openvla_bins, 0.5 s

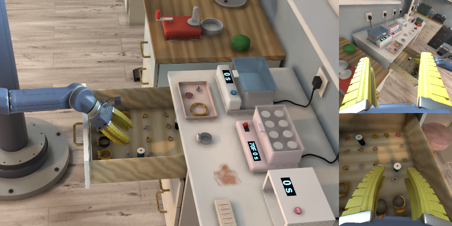R -156 80 1864, 69 57 44, -11 69 -72, 53. L -79 -531 1952, 50 83 -25, -66 17 -73, 110. Camera 1478, 8 -71 -70

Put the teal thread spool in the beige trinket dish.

151 144 134 125 152 156 121 128 128 128 128 128 128 255
